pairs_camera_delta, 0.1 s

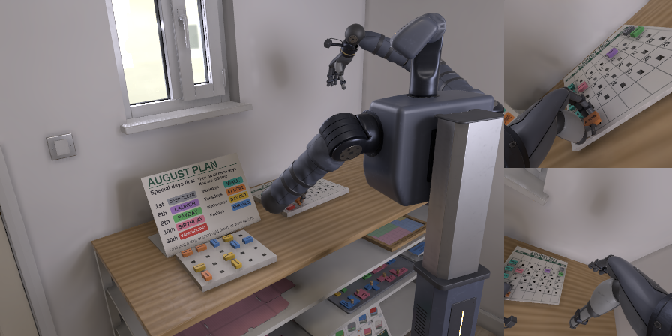R 347 -340 1549, 6 94 34, -29 -31 90, 96, tips 15 -12 123, 21 106 124, 4 106 125, -13 107 122, -28 104 102. L 203 131 1624, 2 92 39, 55 31 -77, 17, tips 15 -31 124, 24 -64 125, 7 -63 125, -10 -43 56, -22 -42 51. Base. Camera 745, -6 -94 -34

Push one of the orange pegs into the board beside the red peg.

R: position x=+0 y=+0 z=+0 | L: position x=+0 y=+7 z=+3 rotation rx=+0.0 ry=+0.0 rz=+0.0 grip=-15 thumb thumb_x=+0 thumb_y=-14 thumb_z=-4 index index_x=-2 index_y=+5 index_z=-1 middle middle_x=-1 middle_y=+8 middle_z=-3 ring ring_x=+0 ring_y=+0 ring_z=+0 little little_x=+1 little_y=+1 little_z=+1
